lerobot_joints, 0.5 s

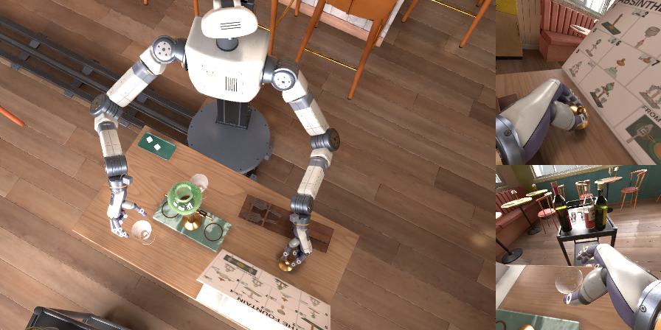R joints 53 39 -38 93 44 -61 77, 708 -184 886, 30 64 -71, 90 -43 0, 79, tips 15 0 124, 24 93 125, 6 93 125, -10 41 66, -21 39 59. L joints 23 41 -14 92 17 -48 97, 695 389 783, 69 -44 -58, -53 -84 0, 6, tips 15 -32 124, 16 -61 126, 7 -45 63, -10 -42 57, -22 -41 51. Torso joints 545. Base. Camera 987 220 2407, -36 -4 -93, -21 98 5
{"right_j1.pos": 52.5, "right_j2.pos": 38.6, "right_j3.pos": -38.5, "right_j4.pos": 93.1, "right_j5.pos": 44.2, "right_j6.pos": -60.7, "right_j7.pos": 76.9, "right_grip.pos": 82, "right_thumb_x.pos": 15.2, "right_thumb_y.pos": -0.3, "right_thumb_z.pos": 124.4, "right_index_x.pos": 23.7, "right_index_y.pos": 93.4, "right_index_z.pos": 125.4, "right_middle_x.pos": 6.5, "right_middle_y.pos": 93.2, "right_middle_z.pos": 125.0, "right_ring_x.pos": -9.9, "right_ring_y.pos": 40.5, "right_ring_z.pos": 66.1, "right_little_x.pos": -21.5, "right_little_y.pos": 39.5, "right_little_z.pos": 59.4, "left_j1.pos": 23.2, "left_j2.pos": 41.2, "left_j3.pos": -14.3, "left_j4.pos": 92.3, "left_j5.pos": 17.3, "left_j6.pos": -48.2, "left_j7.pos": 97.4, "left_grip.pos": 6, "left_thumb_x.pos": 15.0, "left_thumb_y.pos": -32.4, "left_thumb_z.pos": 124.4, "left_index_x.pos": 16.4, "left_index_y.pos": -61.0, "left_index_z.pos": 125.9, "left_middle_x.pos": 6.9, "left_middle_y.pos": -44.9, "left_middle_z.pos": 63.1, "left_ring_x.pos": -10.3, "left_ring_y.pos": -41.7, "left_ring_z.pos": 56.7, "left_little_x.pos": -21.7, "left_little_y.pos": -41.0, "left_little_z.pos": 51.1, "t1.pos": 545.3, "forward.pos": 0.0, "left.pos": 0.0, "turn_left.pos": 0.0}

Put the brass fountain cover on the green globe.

{"right_j1.pos": 52.6, "right_j2.pos": 38.6, "right_j3.pos": -38.5, "right_j4.pos": 93.1, "right_j5.pos": 44.2, "right_j6.pos": -60.8, "right_j7.pos": 76.8, "right_grip.pos": 82, "right_thumb_x.pos": 15.3, "right_thumb_y.pos": -0.3, "right_thumb_z.pos": 124.4, "right_index_x.pos": 23.7, "right_index_y.pos": 93.8, "right_index_z.pos": 125.3, "right_middle_x.pos": 6.4, "right_middle_y.pos": 93.4, "right_middle_z.pos": 125.0, "right_ring_x.pos": -10.0, "right_ring_y.pos": 40.3, "right_ring_z.pos": 65.5, "right_little_x.pos": -21.3, "right_little_y.pos": 39.5, "right_little_z.pos": 59.5, "left_j1.pos": 30.2, "left_j2.pos": 44.1, "left_j3.pos": -15.5, "left_j4.pos": 100.9, "left_j5.pos": 24.4, "left_j6.pos": -59.3, "left_j7.pos": 95.4, "left_grip.pos": 0, "left_thumb_x.pos": 16.3, "left_thumb_y.pos": -46.1, "left_thumb_z.pos": 120.5, "left_index_x.pos": 18.1, "left_index_y.pos": -47.2, "left_index_z.pos": 121.5, "left_middle_x.pos": 6.8, "left_middle_y.pos": -44.8, "left_middle_z.pos": 63.2, "left_ring_x.pos": -10.5, "left_ring_y.pos": -41.7, "left_ring_z.pos": 56.8, "left_little_x.pos": -21.5, "left_little_y.pos": -41.8, "left_little_z.pos": 50.3, "t1.pos": 544.7, "forward.pos": 0.0, "left.pos": 0.0, "turn_left.pos": 0.0}
